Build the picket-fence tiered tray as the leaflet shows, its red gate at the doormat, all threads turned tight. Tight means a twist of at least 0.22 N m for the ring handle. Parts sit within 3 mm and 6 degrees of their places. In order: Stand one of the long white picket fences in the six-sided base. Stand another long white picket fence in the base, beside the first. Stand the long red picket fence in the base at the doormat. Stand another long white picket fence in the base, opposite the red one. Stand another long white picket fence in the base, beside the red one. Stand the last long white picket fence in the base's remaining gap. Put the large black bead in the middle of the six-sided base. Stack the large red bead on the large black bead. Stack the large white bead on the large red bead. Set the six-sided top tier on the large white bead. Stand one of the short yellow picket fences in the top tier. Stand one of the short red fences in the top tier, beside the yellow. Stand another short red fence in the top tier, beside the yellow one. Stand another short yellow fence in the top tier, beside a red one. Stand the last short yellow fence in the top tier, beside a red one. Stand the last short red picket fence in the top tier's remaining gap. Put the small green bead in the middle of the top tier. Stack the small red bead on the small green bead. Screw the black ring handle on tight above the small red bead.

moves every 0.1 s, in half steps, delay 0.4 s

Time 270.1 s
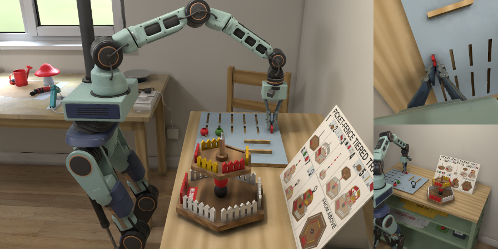C524 R584665608500600500400500510006e507552612

R472440440498484500500
R463444419498480500500
R459456413498478500500
R458466411498476500500
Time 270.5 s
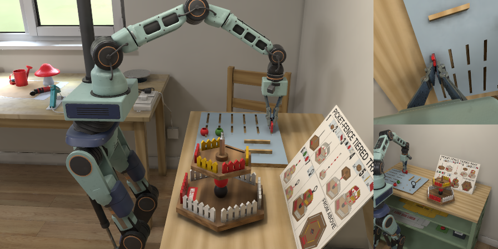C524 R583660607500600500400500508006e506550612

R458468409498476502500
R458470409498476502500
R458470409498476500500
R456468407498476500500
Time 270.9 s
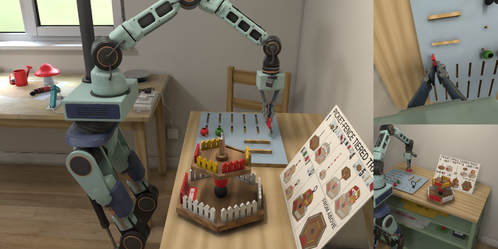C524 R575648590501600499400501493006e500535605

R456468407498476500500
R456470409498476500500
R456470409498476500500
R458470409498476500500
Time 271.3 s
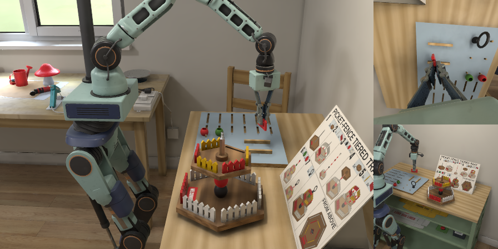C524 R565642570502600498403501474006e495525595

R458470407496476500500
R458470409496476500500
R456470409498474500500
R458472409498476502500
